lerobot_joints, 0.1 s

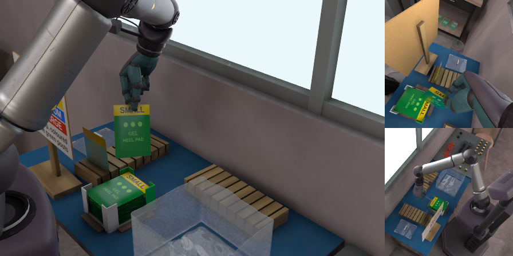R joints 11 39 56 89 -13 69 -49, 417 235 223, -20 -39 -90, -15 92 -37, 0, tips 15 39 124, 16 53 125, 7 45 64, -10 42 57, -22 41 52. Torso joints 684. Base. Camera 51 -711 707, 43 77 -48, 87 -49 1
{"j1.pos": 10.9, "j2.pos": 39.5, "j3.pos": 55.5, "j4.pos": 89.0, "j5.pos": -12.5, "j6.pos": 69.3, "j7.pos": -48.7, "grip.pos": 0, "thumb_x.pos": 15.4, "thumb_y.pos": 38.8, "thumb_z.pos": 123.8, "index_x.pos": 16.5, "index_y.pos": 53.4, "index_z.pos": 124.6, "middle_x.pos": 6.6, "middle_y.pos": 44.9, "middle_z.pos": 64.4, "ring_x.pos": -10.3, "ring_y.pos": 42.2, "ring_z.pos": 57.2, "little_x.pos": -21.7, "little_y.pos": 40.8, "little_z.pos": 52.2, "t1.pos": 683.8, "forward.pos": 0.0, "left.pos": 0.0, "turn_left.pos": 0.0}

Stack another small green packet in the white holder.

{"j1.pos": 10.4, "j2.pos": 34.5, "j3.pos": 52.1, "j4.pos": 92.8, "j5.pos": -11.3, "j6.pos": 64.9, "j7.pos": -37.3, "grip.pos": 0, "thumb_x.pos": 15.7, "thumb_y.pos": 44.5, "thumb_z.pos": 121.9, "index_x.pos": 16.7, "index_y.pos": 48.5, "index_z.pos": 122.7, "middle_x.pos": 6.5, "middle_y.pos": 44.9, "middle_z.pos": 64.2, "ring_x.pos": -10.7, "ring_y.pos": 42.5, "ring_z.pos": 56.7, "little_x.pos": -21.3, "little_y.pos": 40.8, "little_z.pos": 52.2, "t1.pos": 683.8, "forward.pos": 0.0, "left.pos": 0.0, "turn_left.pos": 0.0}
